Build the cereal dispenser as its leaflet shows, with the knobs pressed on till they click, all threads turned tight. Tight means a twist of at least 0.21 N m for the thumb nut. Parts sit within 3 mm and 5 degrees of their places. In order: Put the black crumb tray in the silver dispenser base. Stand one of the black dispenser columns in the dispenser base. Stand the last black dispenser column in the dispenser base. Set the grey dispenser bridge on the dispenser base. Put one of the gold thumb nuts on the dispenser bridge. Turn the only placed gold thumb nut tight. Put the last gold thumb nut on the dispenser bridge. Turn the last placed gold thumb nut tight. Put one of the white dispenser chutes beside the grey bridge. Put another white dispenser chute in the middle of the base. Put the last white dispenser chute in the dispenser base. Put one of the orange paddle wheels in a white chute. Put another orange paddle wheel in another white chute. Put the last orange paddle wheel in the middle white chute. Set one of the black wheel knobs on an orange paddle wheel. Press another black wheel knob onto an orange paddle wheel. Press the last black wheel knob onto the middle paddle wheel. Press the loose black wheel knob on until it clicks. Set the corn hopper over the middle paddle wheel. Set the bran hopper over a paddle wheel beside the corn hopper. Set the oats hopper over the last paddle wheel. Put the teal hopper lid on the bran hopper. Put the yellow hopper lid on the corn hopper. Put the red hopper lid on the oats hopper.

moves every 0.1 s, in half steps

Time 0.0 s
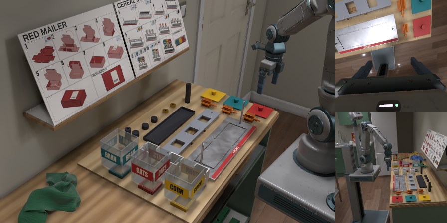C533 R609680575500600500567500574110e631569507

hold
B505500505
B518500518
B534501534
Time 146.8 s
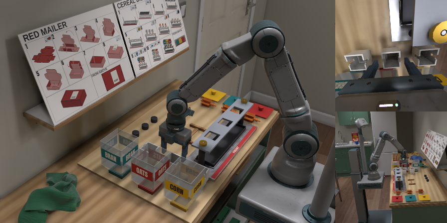C533 R514723512500600501583500445074e578602509

R502552501
R502544501
R500534500
R500518500
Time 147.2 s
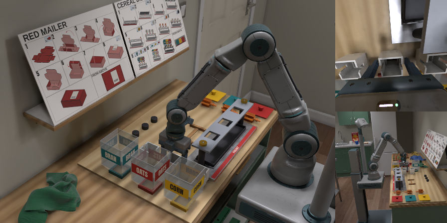C533 R514731512500600501583501445074e572605510

hold
hold
R500500500499500502460
R500500500499500502460
R500500500500500500460
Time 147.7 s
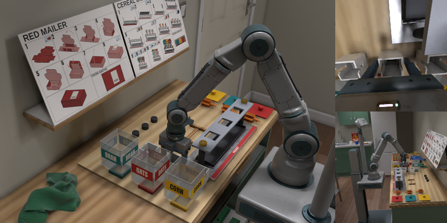C533 R514731512499600500583501445074e572606510

hold
R500500500
R502500501500500500460
R502500501500500500490
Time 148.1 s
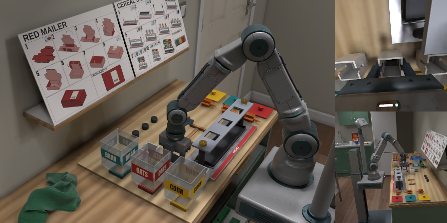C533 R514731512500600501583501445056e572606510

R500500500500500500490
R500500500500500500490
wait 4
R500476500
R500448500
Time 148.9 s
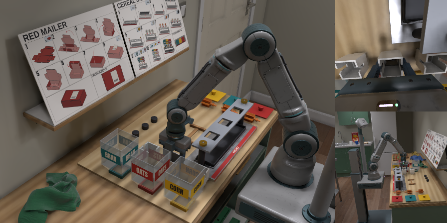C533 R514728512500600501583501445056e573605510

R500416500
R502398501
R500386500
R500382500
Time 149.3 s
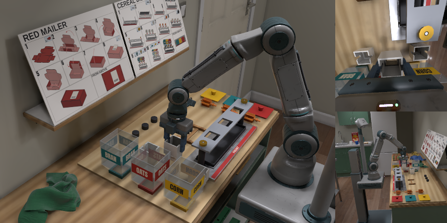C533 R514708512499600501583501445056e585599507

R502382501
R507386504
R524404513
R541426523
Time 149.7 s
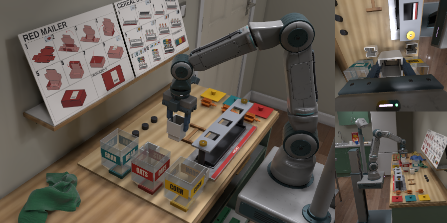C533 R517687514499600501583501445056e597595505

R563452534
R582474543
R596492552
R600508556
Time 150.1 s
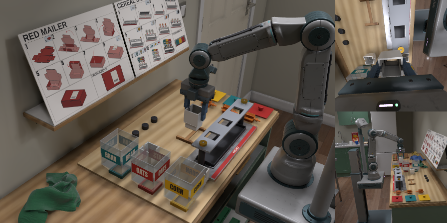C533 R534682523499600500583501445056e612592502

R599528554
R588546548
R565556535
R537554522
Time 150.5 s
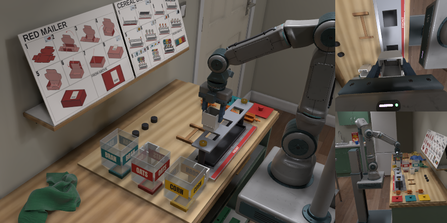C533 R549691531499600500583501445056e621591499

R516534509
hold
hold
R500500500
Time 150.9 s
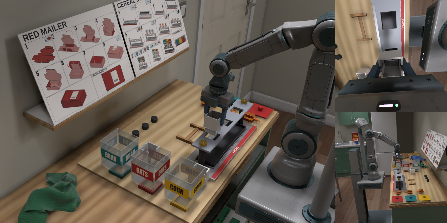C533 R551694532499600500583501445056e621591500

hold
R500508500
R503520500
R503530500498500499500
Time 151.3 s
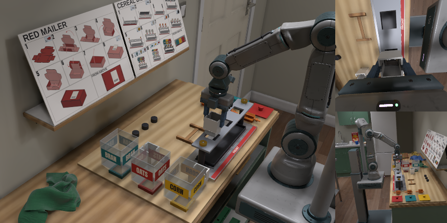C533 R551697532500600500583501445056e620591500

R503528500
R500518500
R500508500
hold
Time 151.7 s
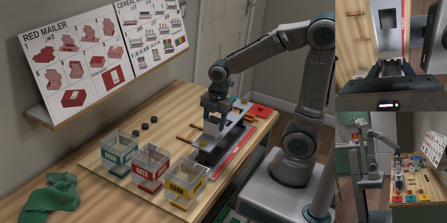C533 R551700531500600500583500445056e617591501

hold
hold
R500514500
R500526500
R500530500
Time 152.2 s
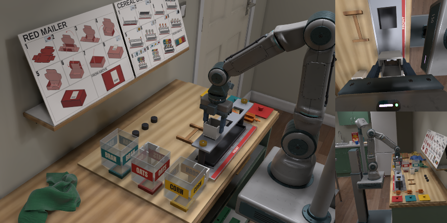C533 R551703531500600500583500445056e615592502

R500522500
hold
hold
hold
R500500500500500500500
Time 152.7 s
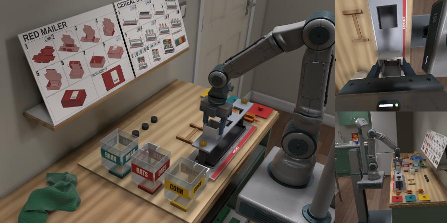C533 R551705531499600500583501445056e614592503

hold
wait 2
R500500500500500500514
hold
hold
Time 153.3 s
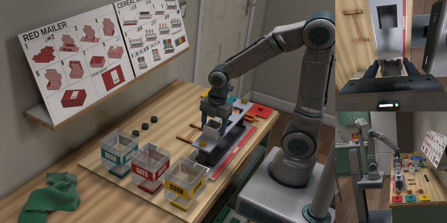C533 R551705531499600500583501445070e615592503

hold
R500498500
R500482500
R500460500498502499500
R500442497
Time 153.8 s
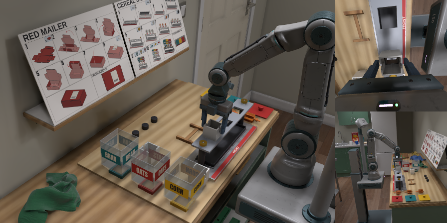C533 R551701531500600500583500445070e617591502

R497436492500500500500
R485452460
R469478420500500500505
R459500395
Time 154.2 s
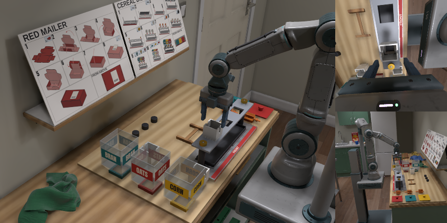C533 R548692524499600500583500444075e622591499

R456512392
R461534405
R468562419
R474582435
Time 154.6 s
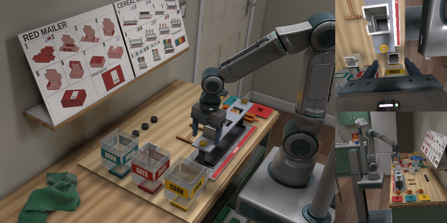C533 R540698504500600500583500444075e614592500

R480588450
R487582470
R495570485
R498544496
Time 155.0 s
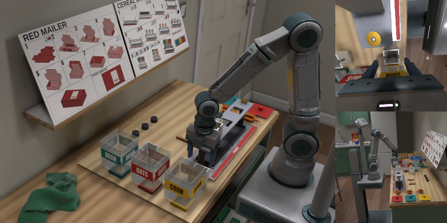C533 R537715497500600500583500444075e599594502

hold
R500502500500500500500
hold
hold
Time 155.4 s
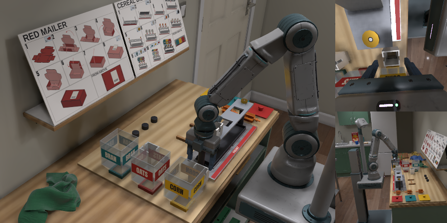C533 R537717497500600500583500444075e597594502

R500522500
R500544500
R500558500
R500552500
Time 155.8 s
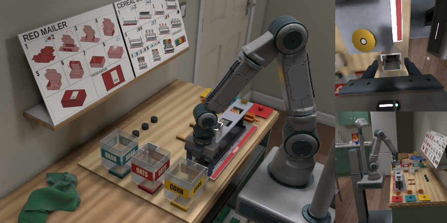C533 R537725497500600500583500444075e591596503

R501544498500498500500
R500532500
R500518500
hold
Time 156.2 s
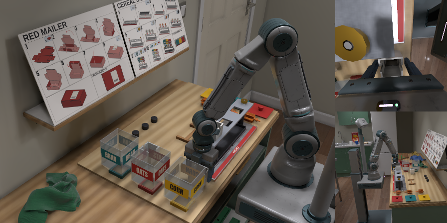C533 R537731497500600500584500445075e585599504

R500500500
R499500502500500500460
R499500502500500500460
R500500500500500500460
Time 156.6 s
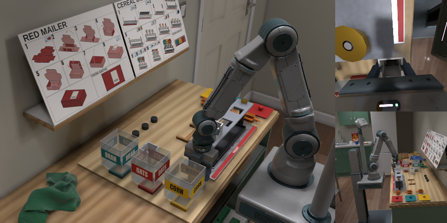C533 R537731497500600500584500445056e585599504

R500500500500500500490
R500500500500500500490
R500500500500500500490
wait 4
R500476500
R500448500
R500416500
